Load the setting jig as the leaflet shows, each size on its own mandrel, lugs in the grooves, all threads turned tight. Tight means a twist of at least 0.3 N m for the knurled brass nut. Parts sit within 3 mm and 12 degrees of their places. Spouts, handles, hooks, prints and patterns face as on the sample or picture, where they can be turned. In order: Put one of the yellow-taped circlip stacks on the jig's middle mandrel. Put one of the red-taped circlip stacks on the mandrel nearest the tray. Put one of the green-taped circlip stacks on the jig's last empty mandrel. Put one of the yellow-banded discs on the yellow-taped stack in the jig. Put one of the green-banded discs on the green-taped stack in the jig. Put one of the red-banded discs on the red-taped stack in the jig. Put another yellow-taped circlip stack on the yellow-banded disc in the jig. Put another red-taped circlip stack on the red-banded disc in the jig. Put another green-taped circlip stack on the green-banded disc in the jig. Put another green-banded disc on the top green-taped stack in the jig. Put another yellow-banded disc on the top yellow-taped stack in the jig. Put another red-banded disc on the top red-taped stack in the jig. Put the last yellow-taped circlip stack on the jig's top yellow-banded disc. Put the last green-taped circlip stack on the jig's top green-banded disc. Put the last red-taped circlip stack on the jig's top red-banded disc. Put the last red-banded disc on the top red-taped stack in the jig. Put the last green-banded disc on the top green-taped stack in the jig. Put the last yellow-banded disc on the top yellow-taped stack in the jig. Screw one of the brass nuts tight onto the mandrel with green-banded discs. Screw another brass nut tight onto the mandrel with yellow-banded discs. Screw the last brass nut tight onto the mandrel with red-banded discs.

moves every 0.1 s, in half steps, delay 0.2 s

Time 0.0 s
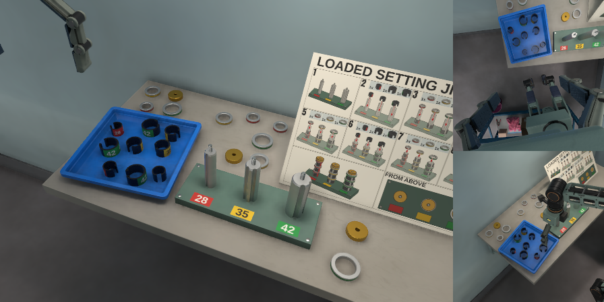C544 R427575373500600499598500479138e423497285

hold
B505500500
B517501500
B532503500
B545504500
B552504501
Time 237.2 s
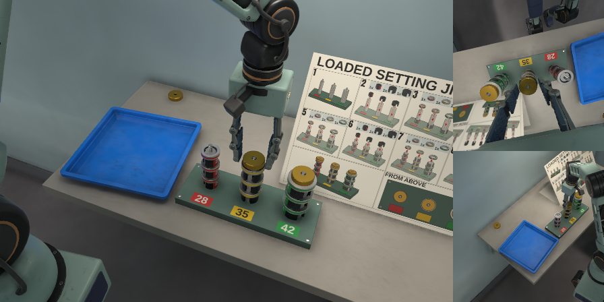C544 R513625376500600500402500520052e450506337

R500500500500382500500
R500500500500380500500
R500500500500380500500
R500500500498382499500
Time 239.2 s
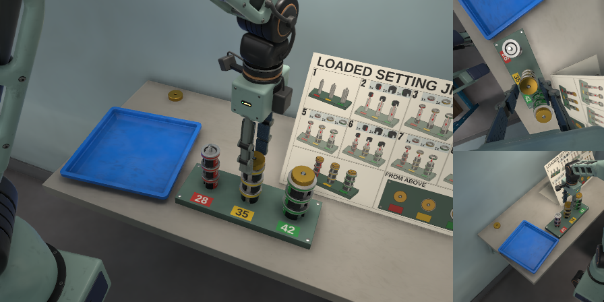C544 R513624376500600500542500591052e464506320

R500500500500380500500
R500500500499388502460e526510476
R502502501499430502460
R502500501500476500460
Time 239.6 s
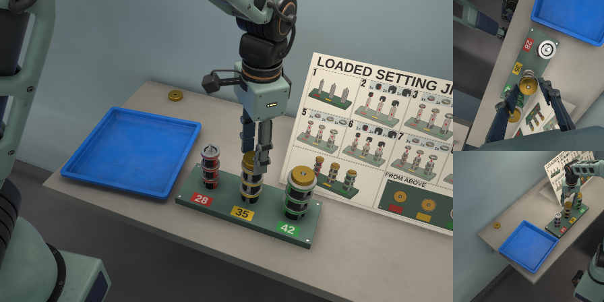C544 R513624376500600500456500590052e467507316

R499500502500498500460
R499500502500500500490
R499500502500500500490
R499500502500502500490
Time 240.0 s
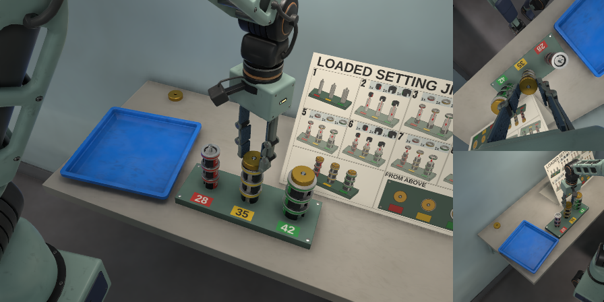C544 R513624376500600500430500571043e470508314

hold
hold
hold
hold
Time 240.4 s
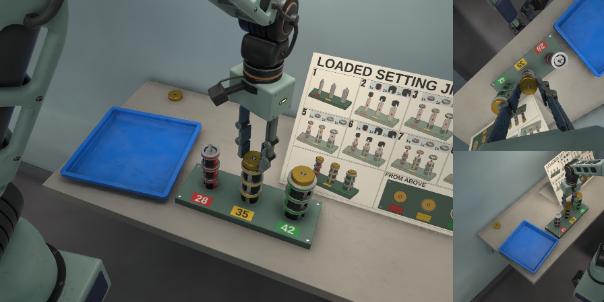C544 R513624376500600500430500572043e470508314

R499500502501550498500
R500500500501600498500
R500500500503616499500
R500500500503620499500
R498500499503620499500
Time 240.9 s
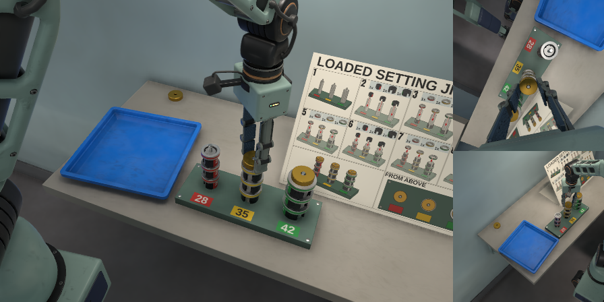C544 R513624376500600499471501596043e468508316

R498500499503620499500
R498500499503618499500
R498500499504618498500
R498500499504618498500
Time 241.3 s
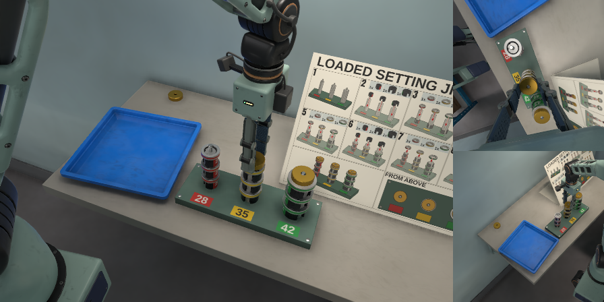C544 R513625376499600499557501582043e464506321

R498500499504620498500
R498500499501620498500
R497500501501620498500
R497500501501618498500
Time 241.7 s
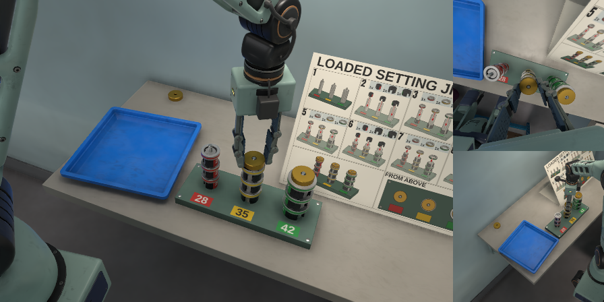C544 R513625376499600500598501519043e460506325

R497500501501618498500
R497500501500620500500
R497500501500618500500
R497500501500618500500
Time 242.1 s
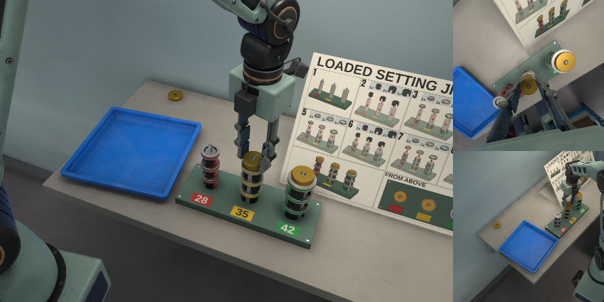C544 R513625376500600500567500426043e457505328

R497500501502618501500e492500509
R497500501502620501500
R497500501503618499500
R497500501503618499500
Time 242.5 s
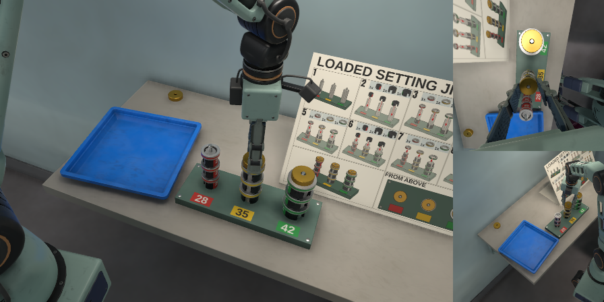C544 R513625376500600499485499401043e455505331

R497500501503620499500
R497500501503618499500
R499500502503620499500
R499500502503620499500
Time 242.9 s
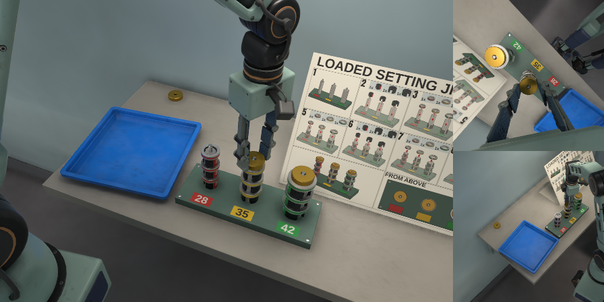C544 R513625376500600499414499450043e453506335

R499500502503620499500
R497500501501618498500e488500509
R499500502501610498510
R499500502500568500509
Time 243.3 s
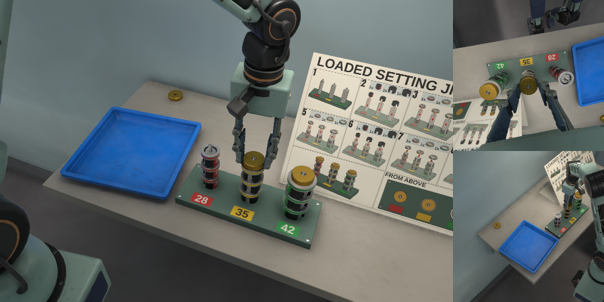C544 R513625376500600500407500537043e450506339

R497500501500524500500
R501500498
R501500498500490500500
R500500500500450500500
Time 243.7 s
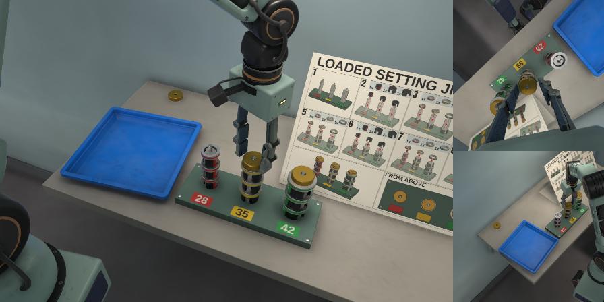C544 R513625376500600500431500572052e448506340

R500500500498406499500
R501500498498384499500
R500500500500380500500
R500500500500382500500
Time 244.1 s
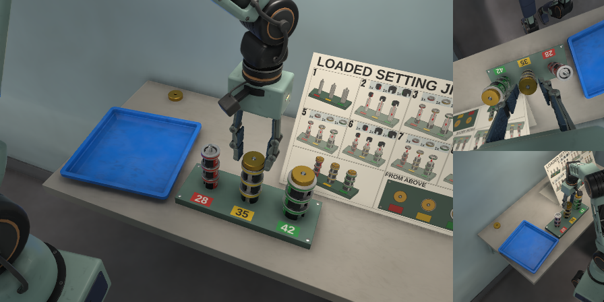C544 R513625376500600500409500542052e449506339

R500500500500382500500
R500500500498382499500
R500500500498382499500
R498500499498380499500
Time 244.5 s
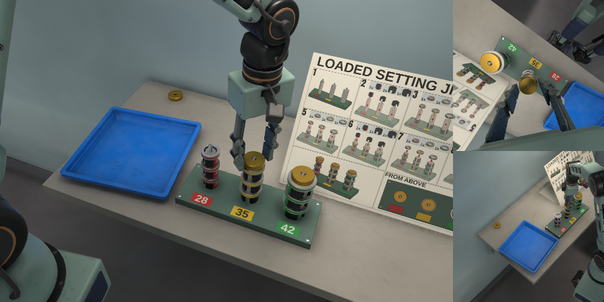C544 R513625376500600500416500446052e452505335

R498500499500382500500
R500500500499380502500
R501500498498380499500e517500480
R500500500498382499500
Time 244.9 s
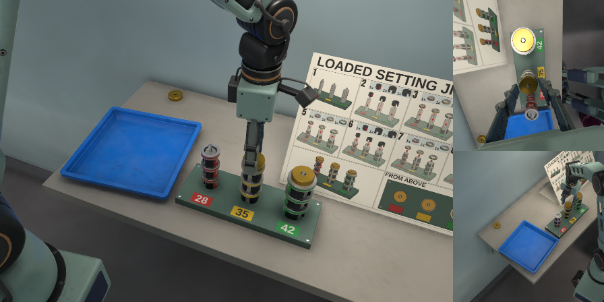C544 R513625376500600500479500402052e454505332

R500498500500382500500
R499500502499382502500
R501502498497382501500
R500500500498382499500
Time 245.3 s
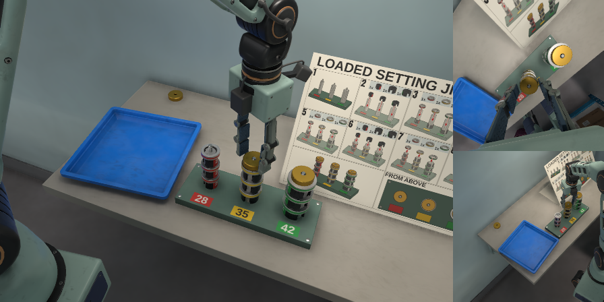C544 R513625376500600500572500431052e457505328

R500500500498380499500
R500500500500380500500
R500500500499380502500
R500500500497382501500e518504481
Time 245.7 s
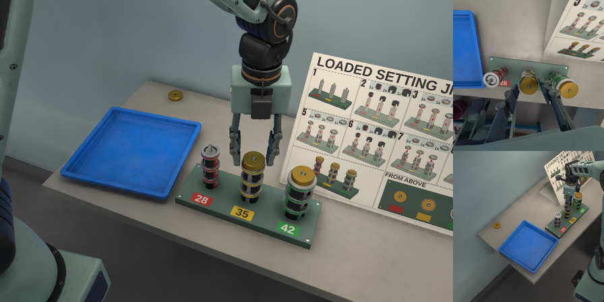C544 R513625376500600500599500513052e459505325

R500500500498382499500
R502500501500382500500
R500500500500382500500
R500500500500382500500
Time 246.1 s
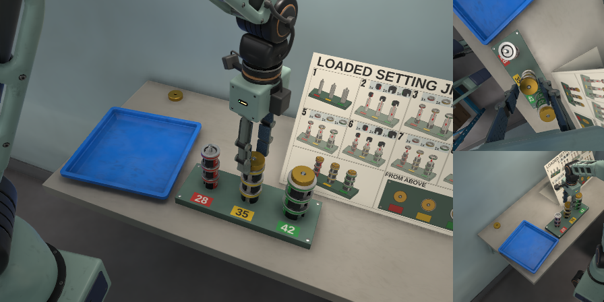C544 R513625376500600499561500579052e463506321

R500500500497380501500
R500502500497382501500
R502500501499390502460e523510477
R500500500500432500460
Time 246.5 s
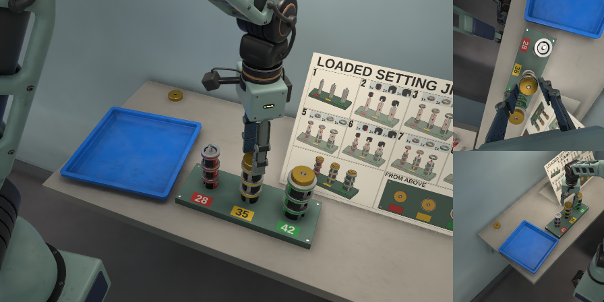C544 R513625376500600500476500597052e466507318

R500500500500474500460
R499500502500496500490
R499500502500502500490
R499500502500502500490
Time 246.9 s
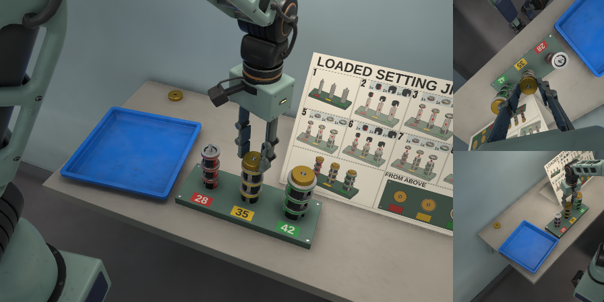C544 R513625376500600500430500571043e469508314

hold
hold
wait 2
R497502501500546500500
R497502501502594501500
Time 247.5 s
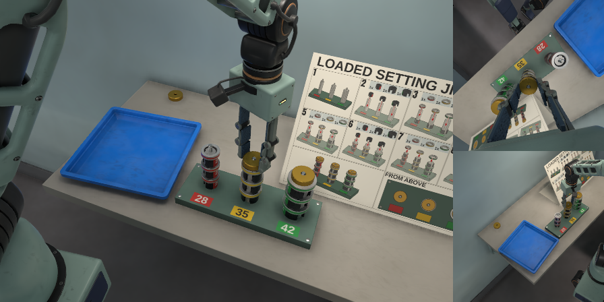C544 R513625376500600500430500572043e469508315

R497502501503612499500
R497502501503612499500
R497502501502612501500
R498502499502612501500
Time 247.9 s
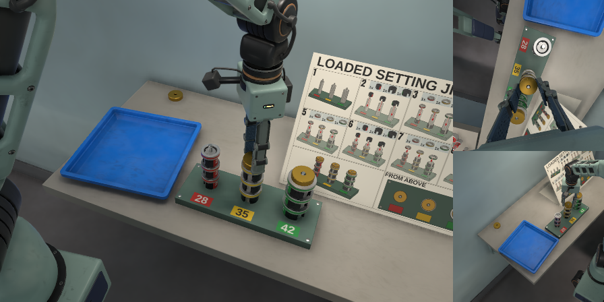C544 R513625376501600500489500599043e466507318

R498502499503612499500
R498502499503612499500
R498502499503612499500
R498502499503612499500
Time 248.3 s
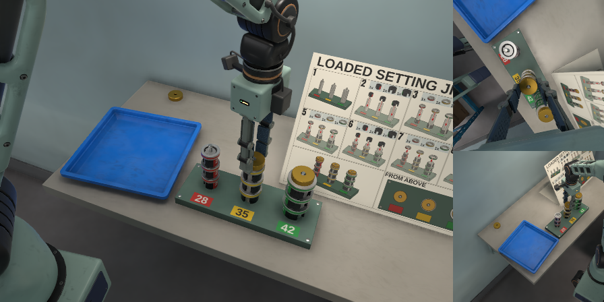C544 R513625376500600499567501575043e463506322

R497500501504614498500
R497500501504612498500
R497500501501612498500
R497500501501614498500
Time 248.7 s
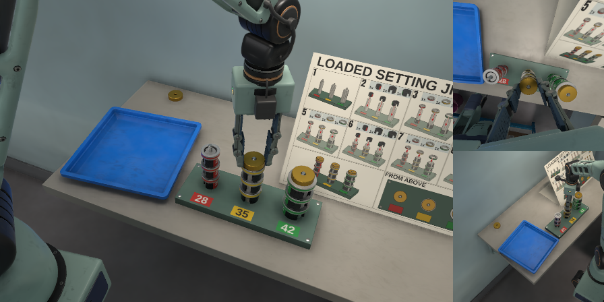C544 R513625376499600500600501500043e460506325

R497500501501614498500
R497500501501612498500
R497500501500612500500e490498508
R497500501500612500500
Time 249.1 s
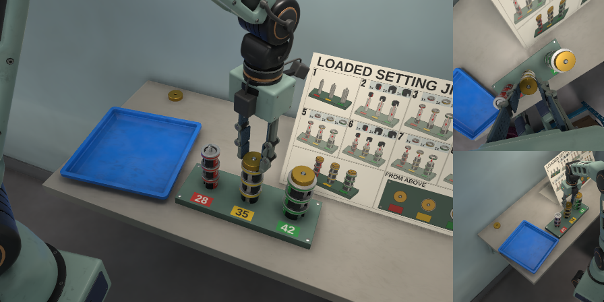C544 R513625376500600500574500433043e457505328

R497500501502612501500
R497500501502612501500
R497500501502614501500
R497500501503606499500
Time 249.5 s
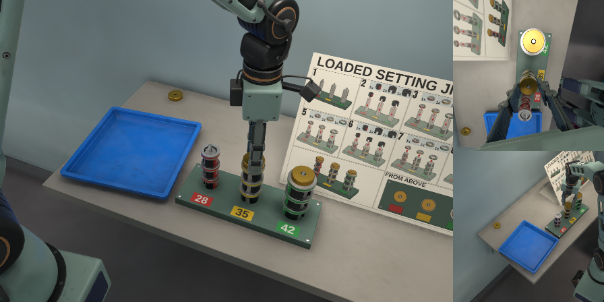C544 R513625376500600499489499401043e455505331

R499500502503568499500
R500500500502526501500
hold
hold
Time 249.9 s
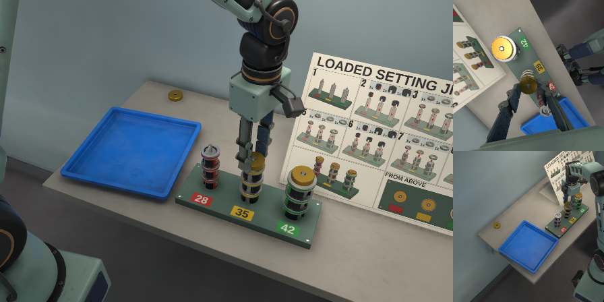C544 R513625376500600500436500423042e453505334

hold
hold
R499500497
hold
hold
R499500497500506500512
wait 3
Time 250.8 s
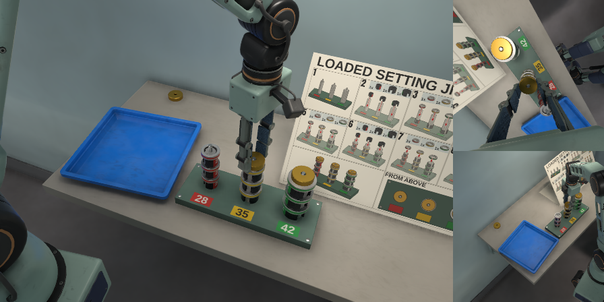C544 R513625376500600500435500424043e453505334

hold
hold
R500488500
R498478503500498500500
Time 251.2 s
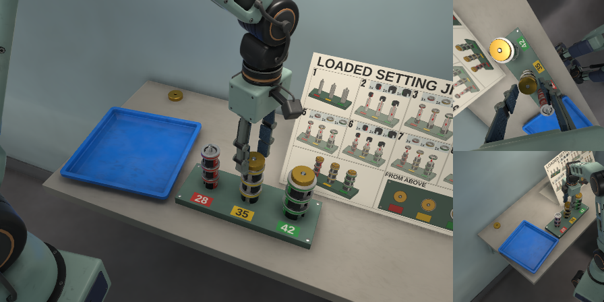C544 R513625376500600500433500425054e453505334

R494472515499490497503
R484472530499478497503
R472482551498462499500
R463496571497450498500
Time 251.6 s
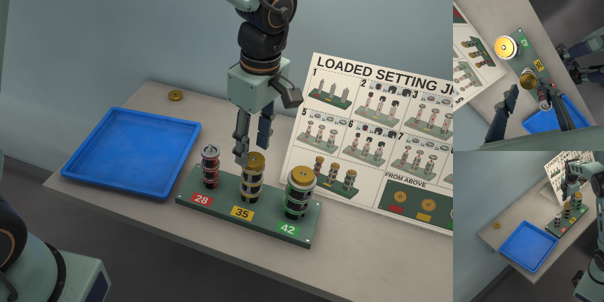C544 R512621378501600500437500422057e451504332

R456502586498440496500
R451502592498436496500
R451498592500434496500
R452500590500436496500
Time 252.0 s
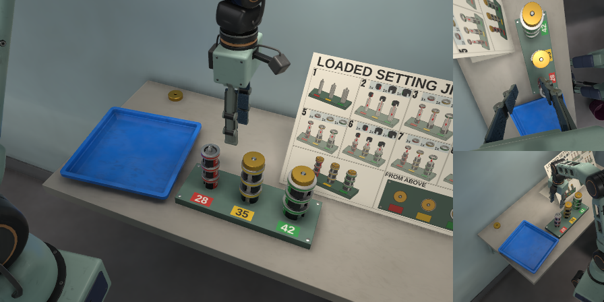C544 R503619394503600499473500404057e450505336

R452500590500436496500
R450502593500434496500
R452500593502434497500
R453500591502434497500e509520531
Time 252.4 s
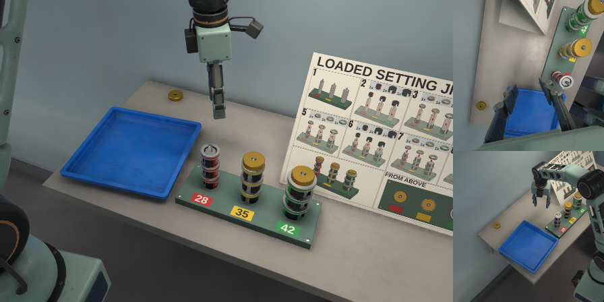C544 R494619411506600500515499401057e449508344

R451506592505434496500
R452514590505438496500
R454528586504440498500
R456542583504440498500
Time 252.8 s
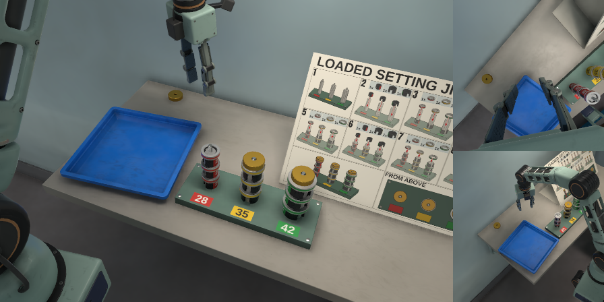C544 R482620434507600506566500425057e451513352

R459554578504444498500
R461562574505448499500
R463566574505450499500
R463566571504450500500
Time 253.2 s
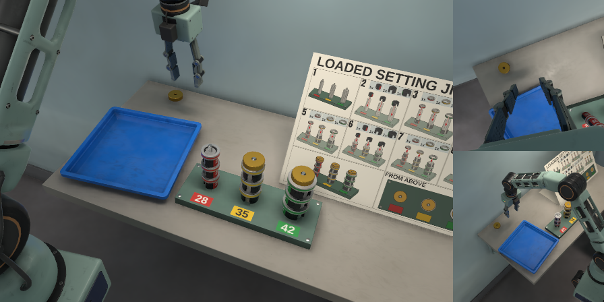C544 R473628449506599510590499456057e453522363

R461564570504450500500
R467560564505454499500
R475546546503466499500
R485528529503480499500
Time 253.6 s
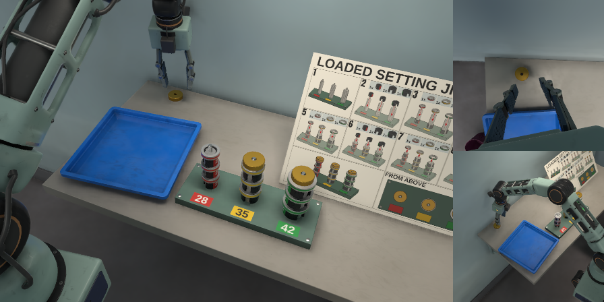C544 R465643465501599514600500493057e456537375

R494516515503490499500
R497510505
hold
hold
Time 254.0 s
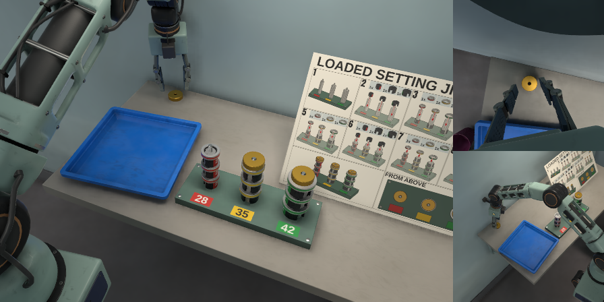C544 R461650472499599515599500511057e456546380

hold
R503510499
R504520500
R504526500
R503526499
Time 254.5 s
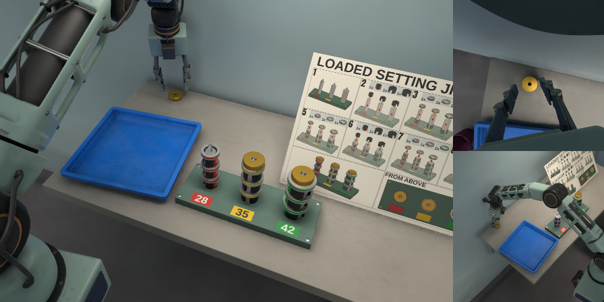C544 R461651472499599516599500511057e456546381

R500520500
R500512500
R500506500
hold
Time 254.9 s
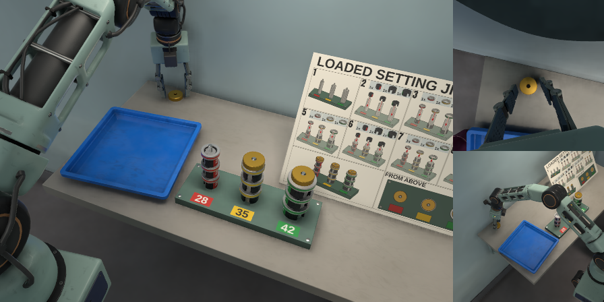C544 R461656472499599516599500511057e456549382

R500500500500500500460
R500500500500500500460
R500500500500500500460
R500500500500500500460
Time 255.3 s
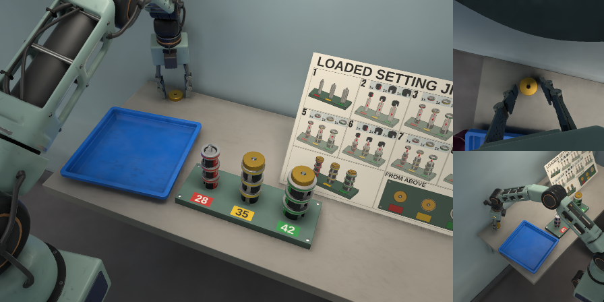C544 R461657472499599516599500511057e456549382

R500500500500500500490
R500500500500500500490
R500500500500500500490
hold
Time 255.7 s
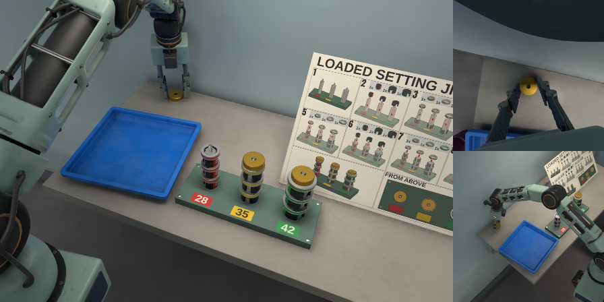C544 R461657472499599516599500511043e456549382

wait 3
R498488499
R501474494500496500500
R507450481500484500500
R513430466500472500500
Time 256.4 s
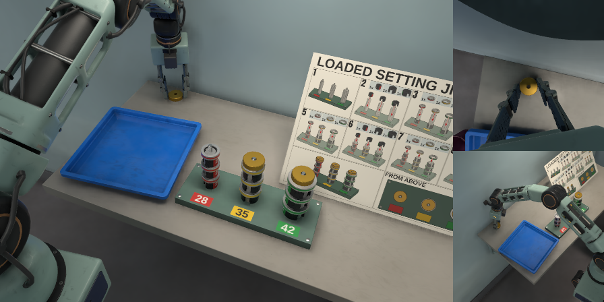C544 R461657472499599515599500511043e456549382

R516420449499462502500e536444447
R519418439499452502500e541444438
R524422433497448501500e538448436
R523424430497444501500
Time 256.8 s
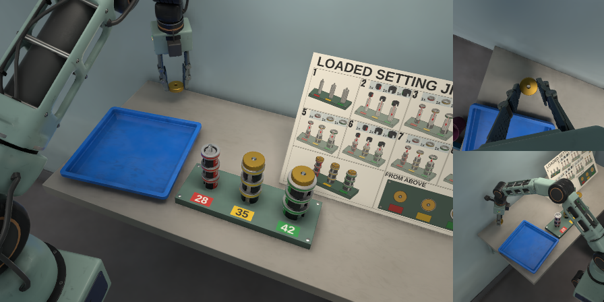C544 R463645467496599516597499526043e461538373

R524426428498442499500
R526430425498440499500
R528442417497434501500
R530456411497430501500
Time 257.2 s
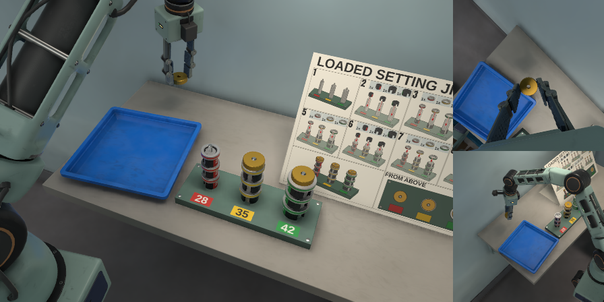C544 R469626451490599512575499566043e468527359

R532476407497428501500
R531490409497426501500
R531498409497426501500
R532500407497426501500e528496445
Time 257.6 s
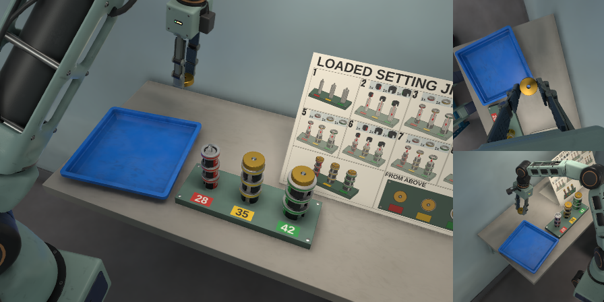C544 R475617432486599506533499594043e473520344

R532500407497426501500
R533500408497428501500
R532500407497426501500
R531500409497428501500
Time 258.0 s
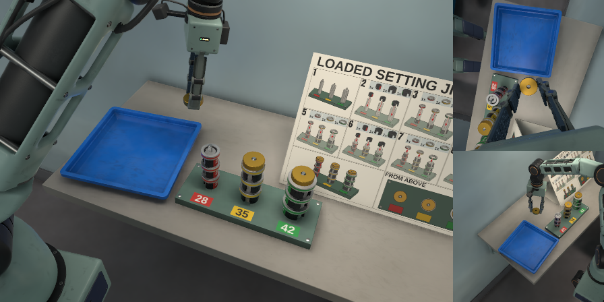C544 R482616412485599497478500598043e478518332

R529500420497434501500
R527500427497442501500
R517498447497458501500
R509500468499474502500
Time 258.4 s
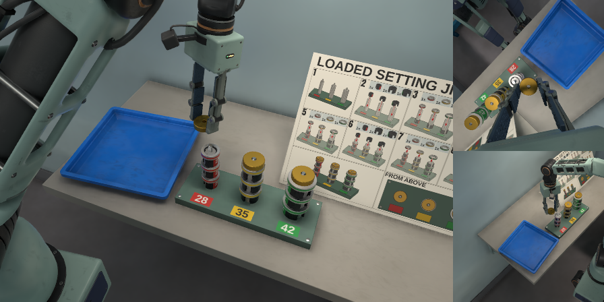C544 R489616393489599489432500573043e479516319

R505506487500488500500
R502512497
R500510500
R499508502
